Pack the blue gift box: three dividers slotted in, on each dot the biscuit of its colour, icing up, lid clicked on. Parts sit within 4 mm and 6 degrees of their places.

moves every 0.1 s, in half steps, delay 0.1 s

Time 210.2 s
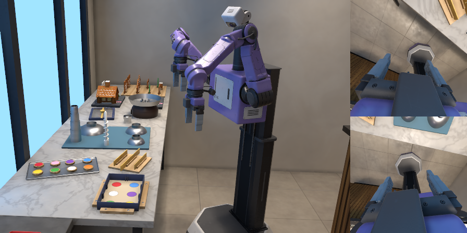C519 R509610691499600500465500594094e509553775 L523629601500600500464500593094e579536651

hold
R486500517500504500500
R466500542500512500500
R438500578500520500500
R414500608500528500500
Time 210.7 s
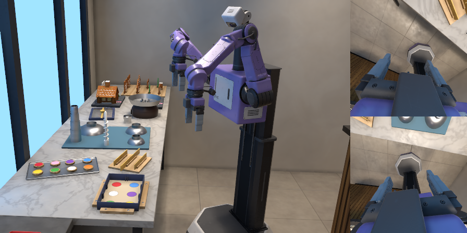C519 R504610696499600500469500595094e509555780 L523630601500600500464500593094e579536651

R401500628500532500500
R396500634500536500500
R394500636501536498500
R394500636503536500500
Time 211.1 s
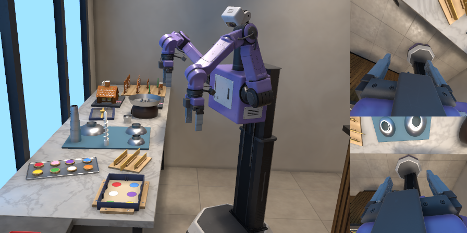C519 R490610714499600499485501599094e511560793 L523630601500600500464500593094e579536651

R392500636503536500500
R392500636502536501500
R390500638502536501500
R390500638502536501500
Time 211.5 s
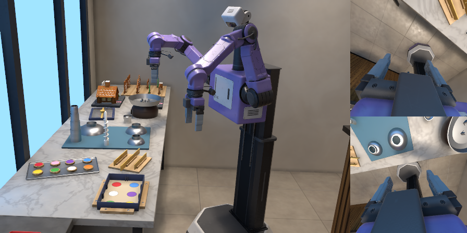C519 R473610736500600499505501600094e515567806 L523630601500600500464500593094e579536651

R390500638503536500500
R392500636503536500500
R401500624503532500500
R419498604502528501500
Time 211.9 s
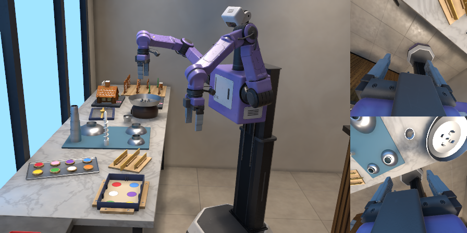C519 R453610760501600499527501596094e517572812 L523630601500600500464500593094e579536651

R445498572503518502500
R469498539
R488498516503504502500
hold
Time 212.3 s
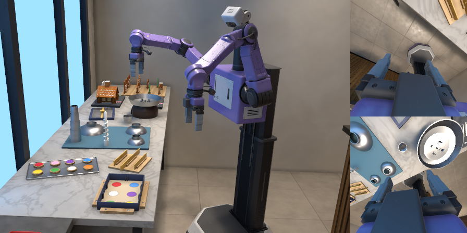C519 R446610770500600500535500594094e517572811 L523629601500600500464500593094e579536651

hold
hold
B500500501
B500500508
B500500520
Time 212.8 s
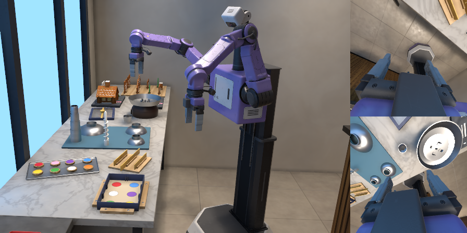C519 R446610770500600500535500594094e517572811 L523630601500600500464500593094e579536651

R501500496 L501500498 B500500536
B500500549
R501498493 L504500495 B500500560
R500498494 B500500569
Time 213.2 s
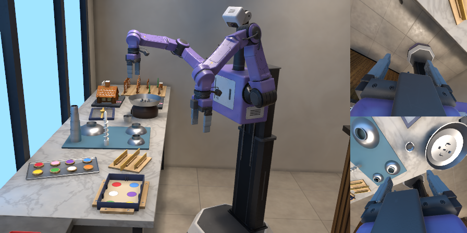C519 R441610753500600500525500597094e505572800 L535629594500600500455500589094e587536649

B500500576
B500500581
B500500582
L502500499 B500500581
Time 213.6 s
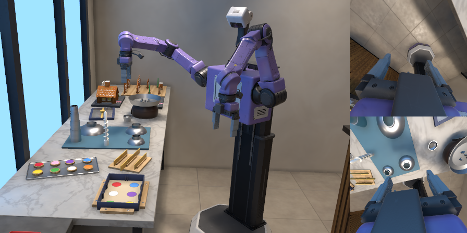C519 R435610719500600500504500600094e487572778 L561629584500600500437500578094e600536649

R500500500 B500500576
B500500569
B500500560
L499500503 B500500550
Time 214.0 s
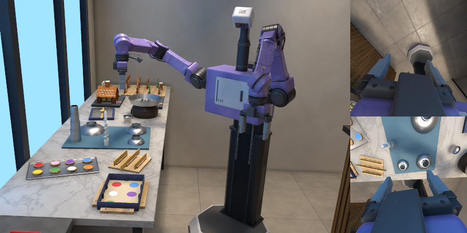C519 R437610685500600500484500599094e476572755 L588629579500600500422500563094e612536651

R499500503 B500500537
R499500504 L496500501 B500500522
B501500507
R498500507 B506500492
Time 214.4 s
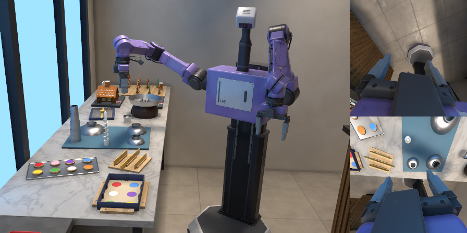C519 R440610671499600500474500597094e473572746 L601630579500600500417500555094e617536652

B515500477
L496500499 B526499461
R495504497 L492502496 B535498448
B543498437
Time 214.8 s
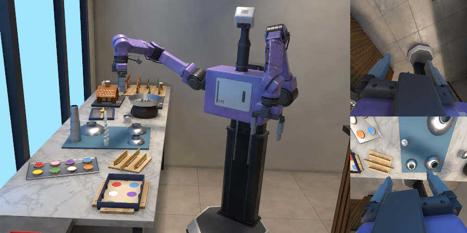C519 R434610678499600500482500598094e472572751 L587629574500600500421500561094e606536643

L493502498 B549497430
R499500503 B553496423
R499500503 B555496419
B555496421
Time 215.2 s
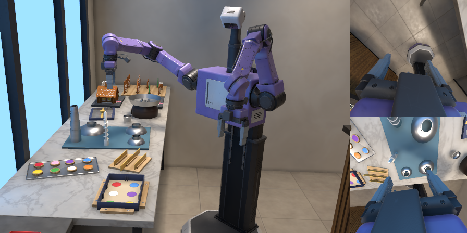C519 R419610693499600500499500600094e470572757 L552630564500600500433500574094e586536631

L498498501 B553496424
B549496428
B543497438
B535498450
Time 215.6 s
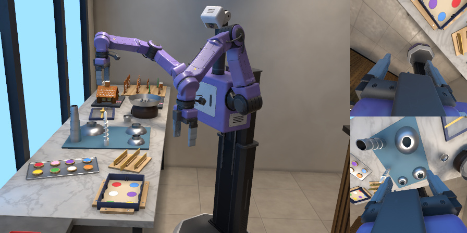C519 R405610718500600500523500597094e470572769 L503630561500600500452500588094e549536617

R503498500 B527499463
R504496498 L507500498 B517499476
R504496496
L507500498
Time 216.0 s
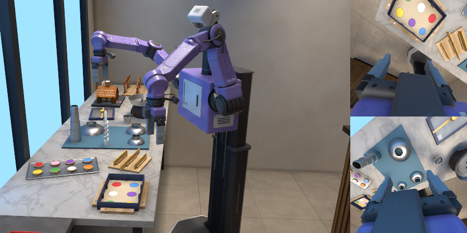C519 R400610728500600500531500595094e470572772 L484630562500600500461500592094e538536614

hold
hold
L500500500
hold
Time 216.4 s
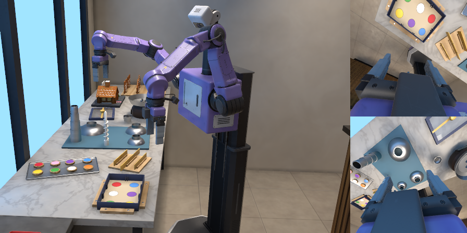C519 R401610728499600500532500595094e470572772 L485629562500600500461500592094e538536614

hold
hold
L500502503500498500460
L482514518500490500460
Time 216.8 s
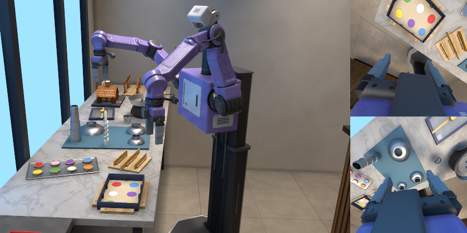C519 R401610728500600500532500595094e470572772 L484630562500600500461500592094e538536614

L462530538500480500460e476508506
L438550566500468500476e471510496
L426564586500460500500e469512481
L423574602500454500500e464514474
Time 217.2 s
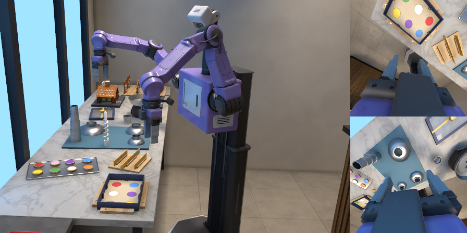C519 R401610728500600500532500595094e470572772 L478635569500600500450500587054e533538614

L425576612502450501500e460518473
L432578619500448503500e456520478
L440578625500448503500e453526484
L447578629500448503500e450528491
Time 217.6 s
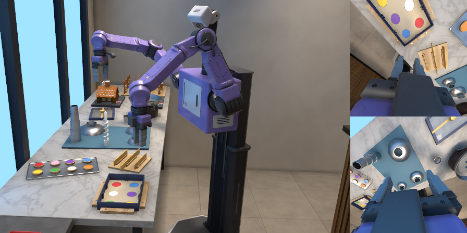C519 R401610728500600500532500595094e470572772 L467646584501600500431501572030e528540611

L456576631502448501500e447534497
L467576633502448501500e446536504
L476574629502450501500e448538511
L484564613502458501500e456534515
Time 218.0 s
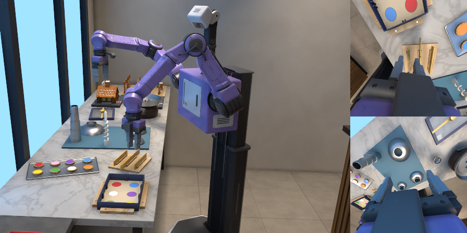C519 R401610728500600500532500595094e470572772 L459660608501600499411501546030e517547612

L490548589500468503500e466528515
L496528554502480501500
hold
L501504508
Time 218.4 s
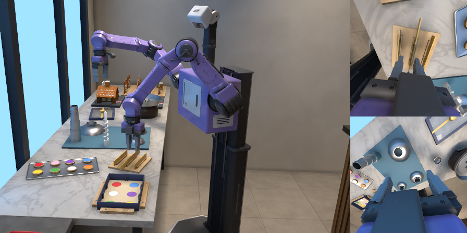C519 R401610728500600500532500595094e470572772 L457668622500600500405501530030e513551614

hold
L500500500
hold
hold
hold
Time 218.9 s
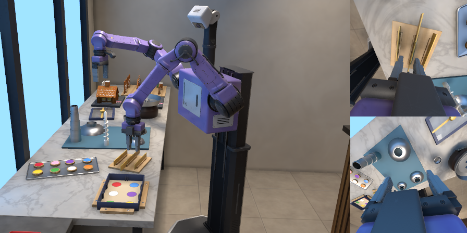C519 R401610728500600500532500595094e470572772 L457668622500600500404500529030e513551614

hold
L489508498500500500490e489510491
L477518496e477520480
L477534496e470530474
L484544497e468532475
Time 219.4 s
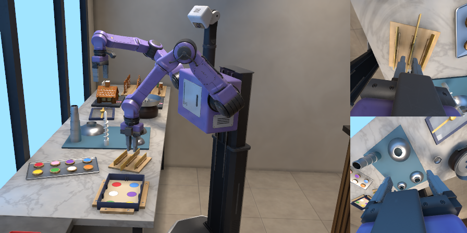C519 R401610728500600500532500595094e470572772 L455670622500600500404500529020e510553611

L496548499e472530484
L499544502
L502536501
L500526500
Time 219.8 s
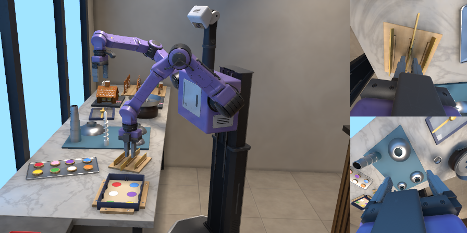C519 R401610728500600500532500595094e470572772 L454678622500600500404500529020e506558609

hold
L500506500
hold
L503500500499502502480
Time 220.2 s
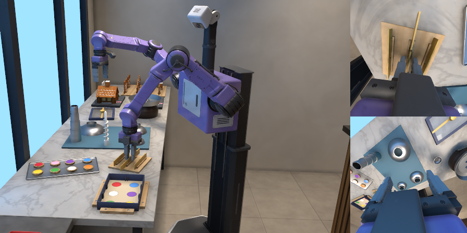C519 R401610728500600500532500595094e470572772 L454679622500600500404500529020e505559610

L501500498
hold
L500500500500500500500
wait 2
L500490500
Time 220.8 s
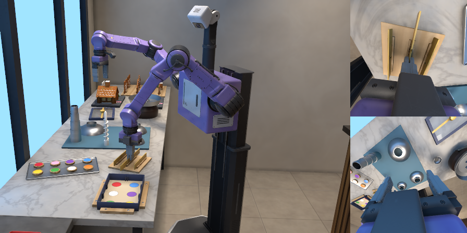C519 R401610728500600500532500595094e470572772 L454679622500600500405500530002e505559610

L500478500
L500460500
L501448493
L503444460500494500500
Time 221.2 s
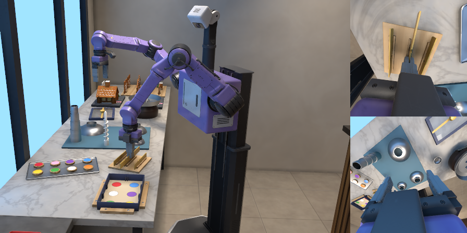C519 R401610728500600500532500595094e470572772 L454675622500600500405500530002e508556610

L504450419500488500500
L506464376501484498500
L507480348501482498500e525492413
L509490333500482500500e521502408
